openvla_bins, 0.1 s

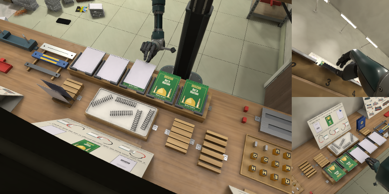R 7 -187 967, -37 85 -38, -7 -43 -90, 11, tips 15 34 124, 24 60 126, 6 60 125, -10 41 64, -21 39 58. Base. Camera 817, 1 -49 -87

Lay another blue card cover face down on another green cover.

127 128 126 152 135 125 29 128 128 128 128 128 128 128 128 128 128 128 130 128 128 128 128 128 128
